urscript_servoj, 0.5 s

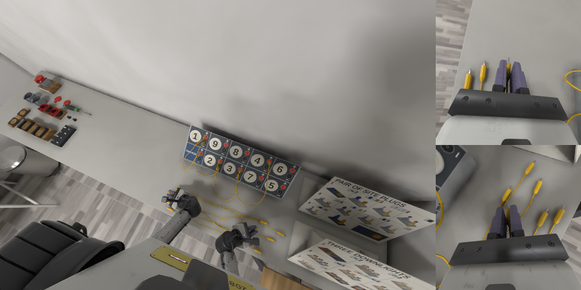R joints -37 -1 -26 97 -79 -72 -70, 157 -185 67, 47 -69 -56, -83 -56 0, 11. L joints -29 2 -19 96 -61 -90 -61, 170 270 59, 8 82 -56, 100 -7 3, 11. Torso joints 590. Base. Head 20 69. Camera 212 19 913, 34 12 -93, 34 -94 0
servoj([-0.6463, -0.0214, -0.4615, 1.6858, -1.3749, -1.2561, -1.2291]) # right
rq_move(225) # right
servoj([-0.4984, 0.0317, -0.3400, 1.6730, -1.0676, -1.5715, -1.0681]) # left
rq_move(225) # left
set_torso([0.590])
set_base([0.000, 0.000, 0.0000])
set_head([0.3502, 1.2017])

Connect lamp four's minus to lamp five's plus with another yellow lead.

servoj([-0.6187, 0.1446, -0.3623, 2.1457, -0.7783, -1.2392, -1.8166]) # right
rq_move(255) # right
servoj([-0.4920, -0.0506, -0.4473, 1.9225, -0.9580, -1.5490, -1.2329]) # left
rq_move(255) # left
set_base([0.000, 0.000, -0.0003])
set_head([0.3529, 1.2015])
